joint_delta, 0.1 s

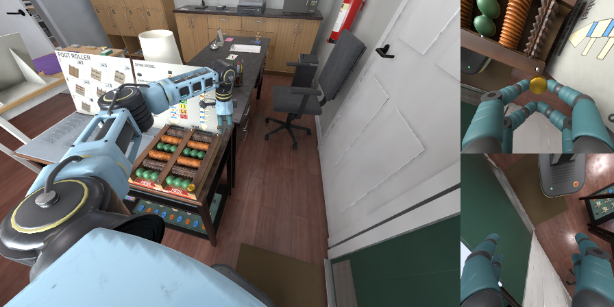R joints 122 84 -91 132 114 -110 -29, 316 -301 263, 0 0 -100, 16 99 0, 112, tips 19 -66 131, 19 66 131, -19 66 131, -19 -66 131. L joints 83 51 -82 71 -95 91 60, 561 361 102, 0 1 -100, 76 65 1, 21, tips 19 20 131, 19 -17 131, -19 -6 128, -19 7 128. Torso joints 612. Base. Head 33 49. Camera 119 43 550, 55 36 -75, 55 -84 0

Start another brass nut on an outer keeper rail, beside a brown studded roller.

L487519498517499486498486t500491497i500514494m500505498r500495498 B500500500
